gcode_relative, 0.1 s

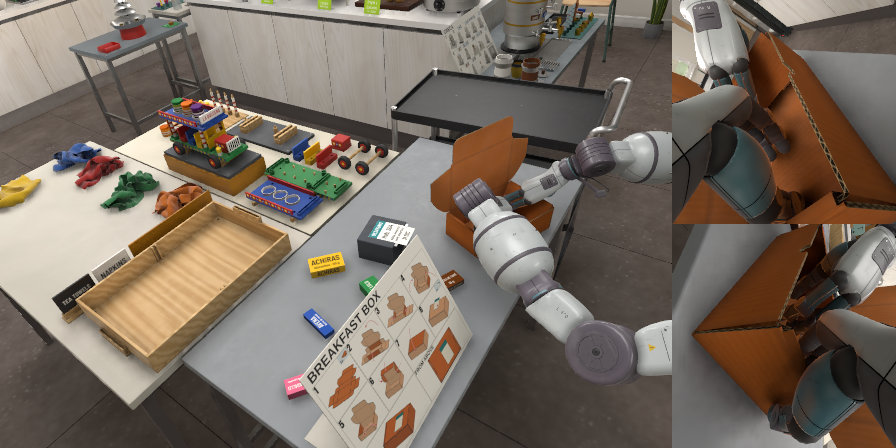R 841 -118 44, 62 -26 -74, 36 93 -2, 30, tips 22 35 152, 30 87 154, 6 84 154. L 860 40 25, 36 -13 -93, 23 97 -4, 51, tips 21 -22 153, 30 -93 155, 6 -93 155. Base. Camera 383 1022 959, 58 -50 -64, -72 -69 -11

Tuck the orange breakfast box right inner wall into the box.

T1 G91 G1 X1.3 Y-1.7 Z0.3 A0.9 B-3.0 C1.1 S25.9
T1 M100 (thumb) 0.0 1.1 0.0
T2 G91 G1 X0.1 Y0.2 Z6.7 A0.0 B0.0 C0.0 S59.7
